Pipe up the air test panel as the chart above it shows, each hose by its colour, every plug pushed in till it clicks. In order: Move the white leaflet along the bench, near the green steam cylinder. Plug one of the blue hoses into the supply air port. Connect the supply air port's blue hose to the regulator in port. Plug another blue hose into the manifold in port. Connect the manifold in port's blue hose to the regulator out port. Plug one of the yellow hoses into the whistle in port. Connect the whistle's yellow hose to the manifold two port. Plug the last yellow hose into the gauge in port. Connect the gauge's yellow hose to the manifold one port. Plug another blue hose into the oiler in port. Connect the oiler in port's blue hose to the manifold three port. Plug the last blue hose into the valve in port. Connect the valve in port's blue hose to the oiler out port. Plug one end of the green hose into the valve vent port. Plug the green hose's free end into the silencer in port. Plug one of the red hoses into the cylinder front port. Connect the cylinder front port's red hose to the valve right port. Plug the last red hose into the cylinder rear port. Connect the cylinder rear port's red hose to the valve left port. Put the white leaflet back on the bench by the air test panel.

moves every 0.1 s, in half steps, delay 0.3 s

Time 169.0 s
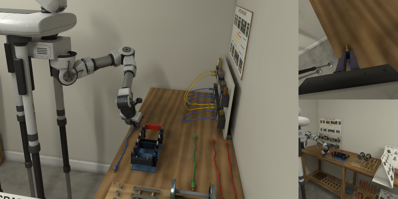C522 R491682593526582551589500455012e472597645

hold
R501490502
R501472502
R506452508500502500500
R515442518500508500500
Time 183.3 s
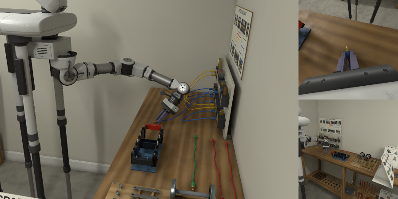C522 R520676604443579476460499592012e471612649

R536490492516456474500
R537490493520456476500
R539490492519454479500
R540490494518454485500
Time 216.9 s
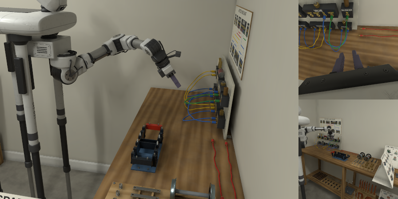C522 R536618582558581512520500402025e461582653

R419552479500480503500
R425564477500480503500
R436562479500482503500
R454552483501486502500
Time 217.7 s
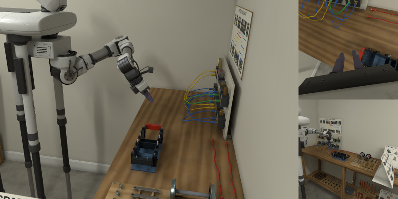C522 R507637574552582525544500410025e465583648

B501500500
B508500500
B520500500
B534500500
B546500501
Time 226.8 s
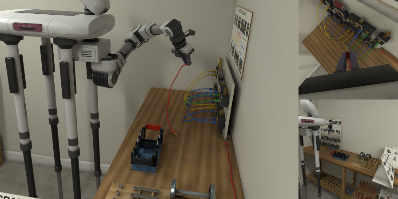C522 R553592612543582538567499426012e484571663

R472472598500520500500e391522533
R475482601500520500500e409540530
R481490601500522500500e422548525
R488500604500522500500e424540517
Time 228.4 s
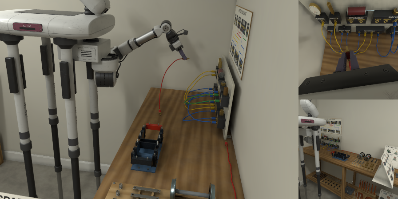C522 R563610681557582505509500400012e453607680

R581568494500520500500
R581566490502520499500
R578560486502518499500
R570546488500512500500
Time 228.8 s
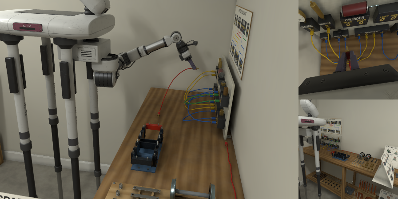C522 R580625683557582496493500400012e466614679

R558528488500506500500
R542514490
R527506493
R515502497
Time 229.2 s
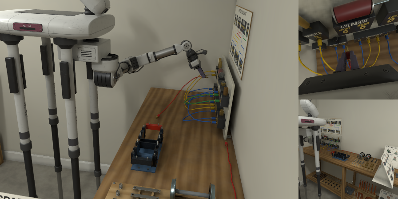C522 R595635681556582491484500401012e478617675

hold
R502500499
hold
hold
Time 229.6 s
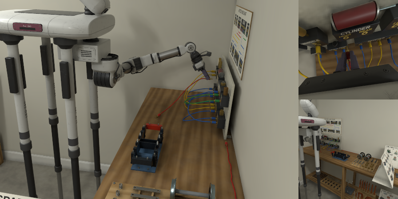C522 R599636680556582491484500401012e482617674

hold
hold
hold
hold
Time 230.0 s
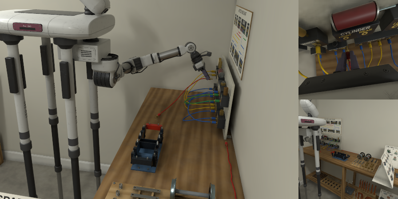C522 R599636680557582491484500401012e482617674

hold
hold
hold
hold
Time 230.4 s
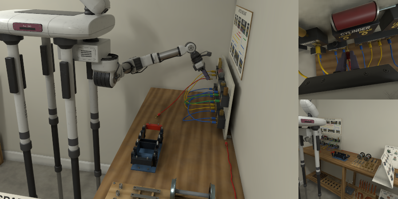C522 R599636680557582491484500401012e482617674

hold
hold
hold
hold
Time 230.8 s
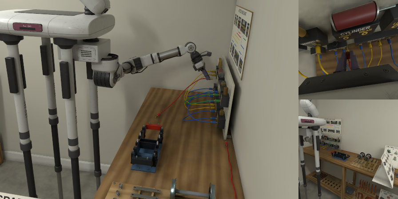C522 R599636680557582491484500401012e482617674

hold
hold
hold
hold
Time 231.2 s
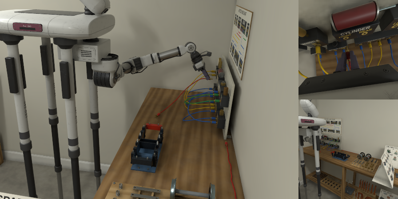C522 R599636680557582491484500401012e482617674

hold
hold
hold
hold
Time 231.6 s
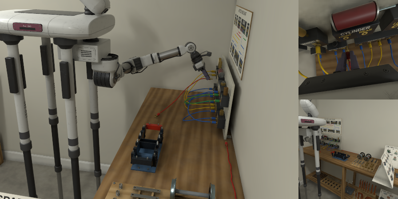C522 R599636680557582491484500401012e482617674

hold
hold
hold
hold
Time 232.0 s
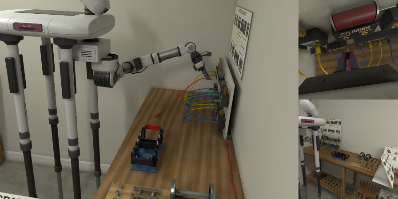C522 R599636680557582491484500401012e482617674

hold
hold
hold
hold
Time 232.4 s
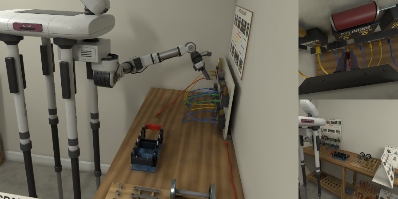C522 R599636680557582491484500401012e482617674

hold
hold
hold
hold
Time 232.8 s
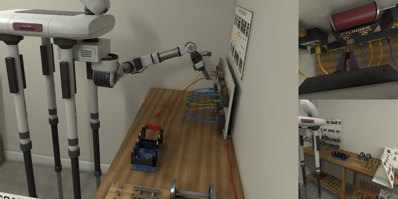C522 R599636680557582491484500401012e482617674

hold
hold
hold
hold
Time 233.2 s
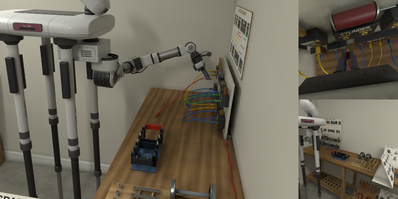C522 R599636680557582491484500401012e482617674

hold
hold
hold
hold
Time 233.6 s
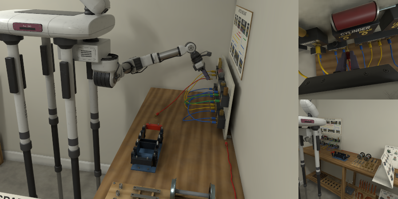C522 R599636680557582491484500401012e482617674

hold
hold
R510500498
R520500493
R524500493
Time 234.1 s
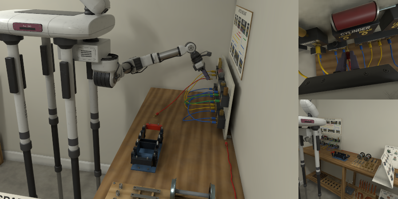C522 R599636680557582491484500401012e482617674

R523498494
R521498495
R519500496
R522500497
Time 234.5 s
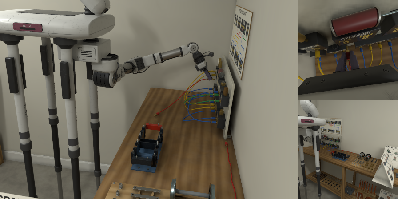C522 R604636678556582491484500401012e486616672

R522500497
R525500494
R524500495500500497500
R522500497
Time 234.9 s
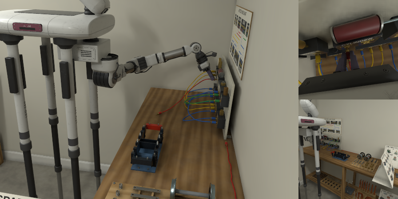C522 R607636678556583491484500401012e490615670

hold
R510500498
R506500498
R502500499
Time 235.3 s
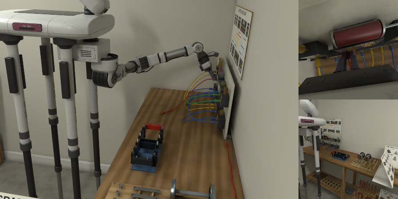C522 R609636677555583491483500401012e492614669

R497500500
hold
hold
hold
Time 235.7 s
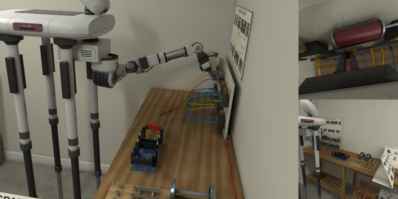C522 R609636677556582491484500401012e491615670

hold
R497500500500502500513
hold
hold
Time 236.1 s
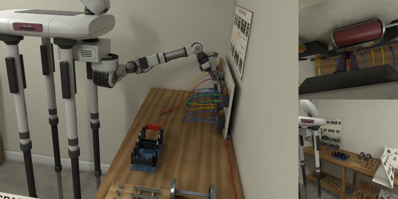C522 R609636677557582491484500401012e491615670

hold
hold
hold
R497494502
R490480502
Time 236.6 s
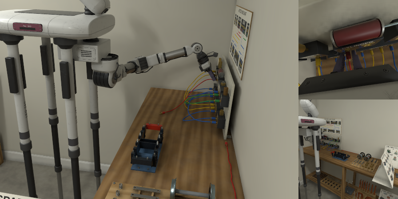C522 R609636677557582491483501401025e491615670

R480466502
R471454504498502501500
R464454498500510507500
R457466491504522517500
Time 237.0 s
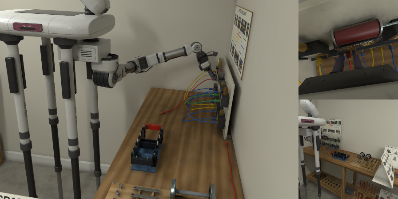C522 R607634678557582491483501401025e489613671

R452480485508530526500
R452484480509536530500
R449488480512540531500
R446494479514542530500
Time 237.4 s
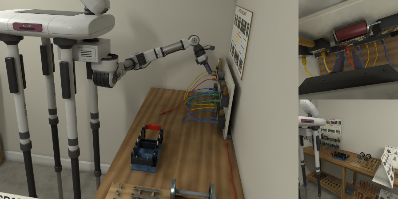C522 R598625677549586486472501404025e488607672

R443500479516542526500
R445502480515544521500
R443506479513546515500e479480508
R444510476510550510500e462472512
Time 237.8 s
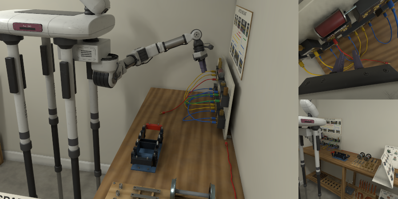C522 R587623672525596484445501417025e490600670

R441518475505552507500e457480516
R443524474501552504500e455498517
R446530475498552501500e453498516
R448534475498552501500e459502514
